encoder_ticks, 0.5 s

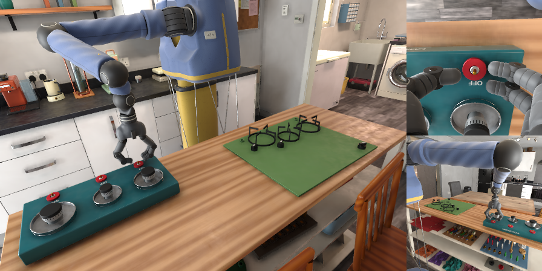R joints 104 93 -121 115 -75 -9 26, 466 -671 78, 1 -2 -100, 9 100 -2, 37, tips 0 -31 159, 15 29 160, -15 29 160. Torso joints 828. Base. Camera 1282 -838 584, -76 46 -47, 55 83 -7
3228,3107,676,3357,1194,1940,2349,37,0,-31,159,15,29,160,-15,29,160,828,0,0,2048

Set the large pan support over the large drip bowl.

3215,3056,707,3410,1173,1960,2442,30,0,-25,157,15,25,160,-15,26,160,828,0,0,2048
